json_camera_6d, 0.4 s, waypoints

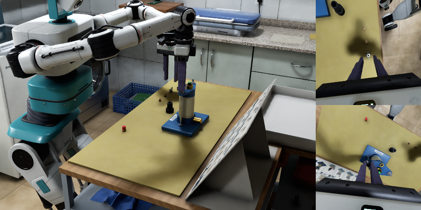R 87 -68 1378, -1 91 42, 16 -42 89, 15. L 62 -127 1770, -1 91 42, -90 -19 39, 39. Base. Camera 713, 1 -91 -42
{"right": {"position": [0.087, -0.068, 1.378], "rotation": [-0.988, -0.073, 0.139, 0.157, -0.418, 0.895], "gripper": 0.015}, "left": {"position": [0.062, -0.127, 1.770], "rotation": [-0.434, 0.377, -0.818, -0.901, -0.187, 0.392], "gripper": 0.039}, "base": [0.000, 0.000, 0.000]}

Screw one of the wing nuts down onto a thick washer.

{"right": {"position": [0.088, -0.067, 1.378], "rotation": [-0.495, -0.372, 0.785, 0.869, -0.205, 0.451], "gripper": 0.000}, "left": {"position": [0.062, -0.127, 1.770], "rotation": [-0.434, 0.377, -0.818, -0.901, -0.188, 0.392], "gripper": 0.039}, "base": [0.000, 0.000, 0.000]}
